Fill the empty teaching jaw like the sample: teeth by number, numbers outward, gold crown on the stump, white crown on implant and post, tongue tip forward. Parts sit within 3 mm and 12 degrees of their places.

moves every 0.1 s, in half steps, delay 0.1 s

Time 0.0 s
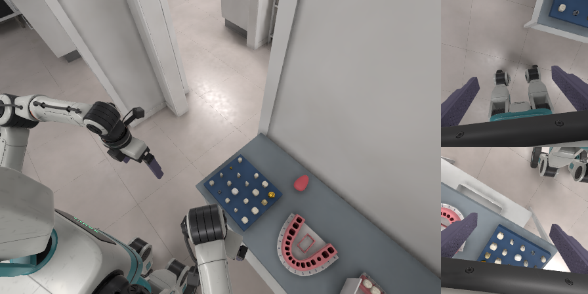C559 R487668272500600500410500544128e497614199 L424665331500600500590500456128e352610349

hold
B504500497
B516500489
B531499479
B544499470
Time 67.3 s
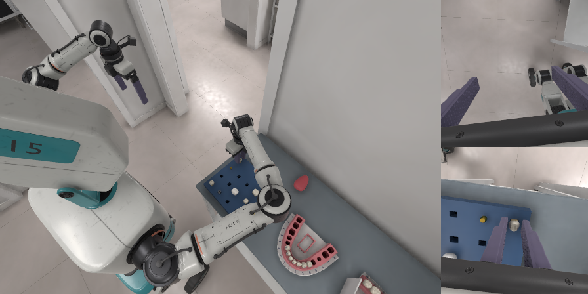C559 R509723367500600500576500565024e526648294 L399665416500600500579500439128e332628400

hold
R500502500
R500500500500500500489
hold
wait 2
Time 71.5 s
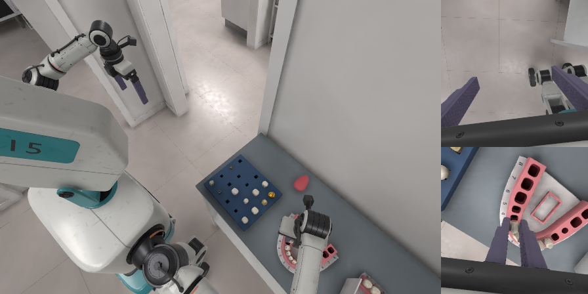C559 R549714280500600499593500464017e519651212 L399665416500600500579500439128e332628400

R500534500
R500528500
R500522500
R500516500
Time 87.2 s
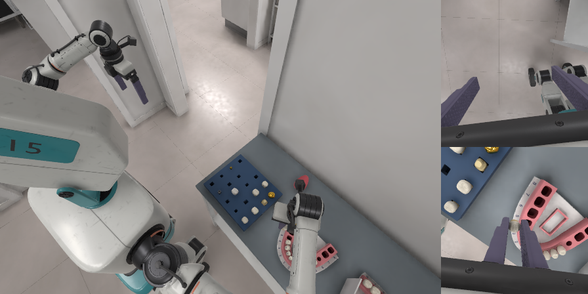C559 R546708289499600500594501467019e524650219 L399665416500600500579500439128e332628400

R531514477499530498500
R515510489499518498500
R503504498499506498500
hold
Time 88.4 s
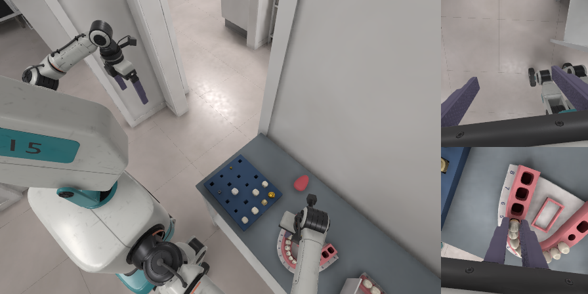C559 R552721284500600500587500451019e522651215 L399665416500600500579500439128e332628400

R500514500
R500506500
hold
hold
R500504500500500500510
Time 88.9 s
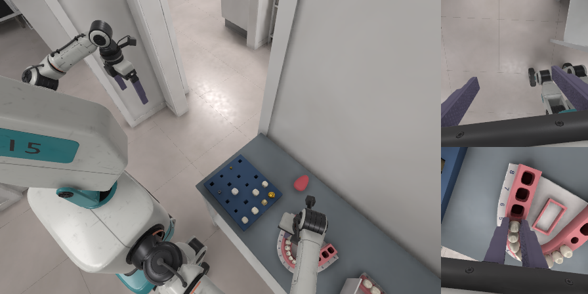C559 R552723284500600500587500451019e521651215 L399665416500600500579500439128e332628400

R500504500500500500506
hold
hold
hold
hold
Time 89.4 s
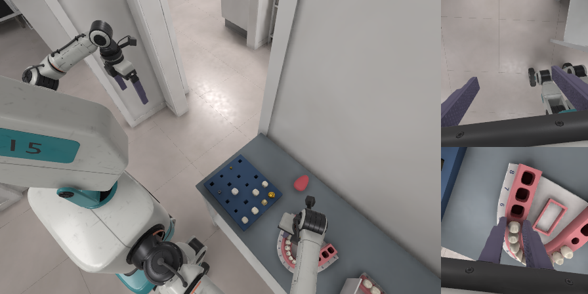C559 R552724284500600500587500450025e521651215 L399665416500600500579500439128e332628400

R500488500500502500500
R500468500500504500500
R496458505500516500500
R485464511498536501500
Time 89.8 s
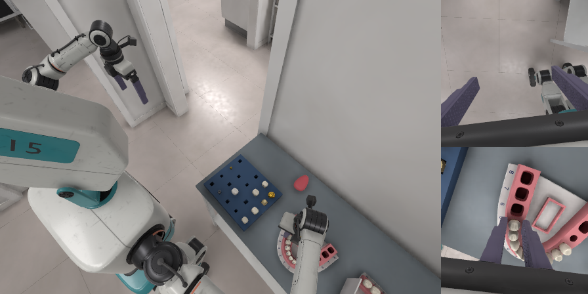C559 R552721284500600500586500449025e521651215 L399665416500600500579500439128e332628400

R477476520498550501503
R468486528500554500500
R462492531500554500500
R461496532500556500500
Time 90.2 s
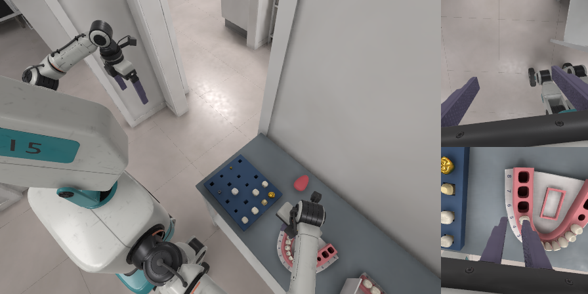C559 R547715288500600500564500423029e523651217 L399665416500600500579500439128e332628400

R461498532500556500500
R459500533500554500500e513492522 Le500502500
R459500533498554501500
R462498534501556502503
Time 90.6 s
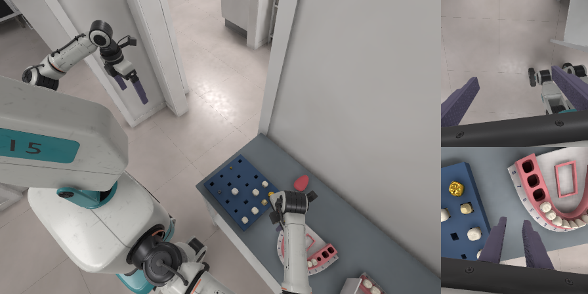C559 R538714295500600500528500404028e525650221 L399665416500600500579500439128e332628400

R461502532501556502500
R462502531500554500500
R464502530500554500500
R469502527500556500500
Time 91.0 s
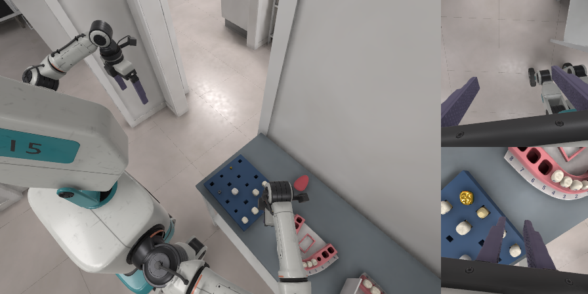C559 R529714302500600500486500401031e528649227 L399665416500600500579500439128e332628401

R474504522498556501500
R478504517501554502500
R483506514501554502500
R487508510500556500500
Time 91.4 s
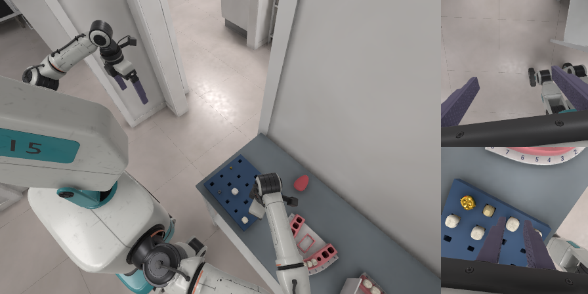C559 R523715307500600500446500416031e530649233 L399665416500600500579500439128e332628401

R492508507500542500500
R497504502500520500500
hold
R500500500
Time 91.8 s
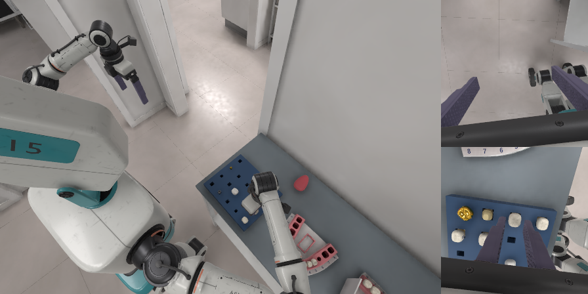C559 R522716309500600500424500435031e531650234 L399665416500600500579500439128e332628401

hold
R498508501501498502500
R497522502501496502500e498496501
R498532501
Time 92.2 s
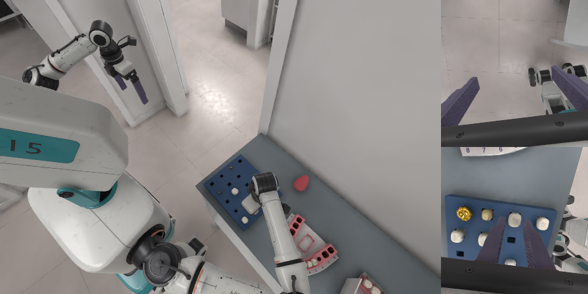C559 R521718309499600500424500435031e531650234 L399665416500600500579500439128e332628401

R499530503
R500524500
R500518500
R500512500
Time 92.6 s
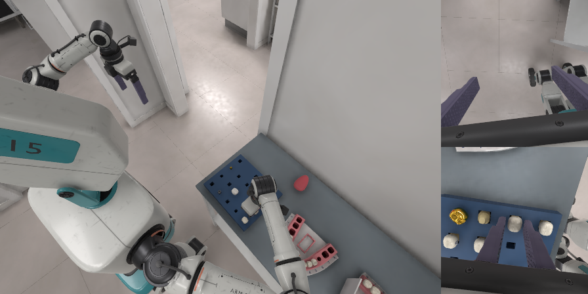C559 R521724309499600500425500434031e531650235 L399665416500600500579500439128e332628401

R500504500
hold
R500498500500500500487
R500500500
R500500500
hold
